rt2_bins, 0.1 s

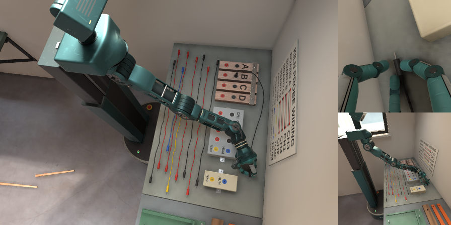R 688 -255 22, 40 -56 -72, -42 59 -69, 23, tips 0 -20 152, 17 10 153, -17 10 153. Base. Camera 482 -411 1247, -20 30 -93, 97 21 -14

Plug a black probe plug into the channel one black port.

0 128 128 128 127 128 129 216 128 128 128 128 128 128 128 128 128 128 128 128
